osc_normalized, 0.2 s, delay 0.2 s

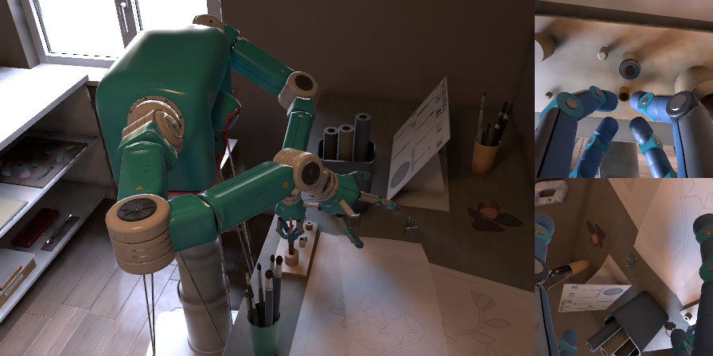R 458 -326 371, 61 36 -70, -78 43 -46, 126, tips 0 -73 123, 72 0 123, 0 73 123, -72 0 123. L 298 -52 54, 1 1 -100, 66 -75 0, 19, tips 0 16 123, 16 0 123, 0 -16 123, -16 0 123. Base. Camera 352 -1133 1031, -9 81 -59, 100 8 -4

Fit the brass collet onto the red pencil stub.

[0.000, 0.000, 0.000, 0.000, 0.000, 0.000, -1.00, 0.000, 0.000, 0.000, 0.000, 0.000, 0.000, 0.000, 0.000, 0.000, 0.000, 0.000, 0.000, -0.001, 0.003, -0.084, 0.000, 0.000, 0.000, 0.70, 0.000, 0.000, 0.000, 0.000, 0.000, 0.000, 0.000, 0.000, 0.000, 0.000, 0.000, 0.000, 0.000, 0.000, 0.000]
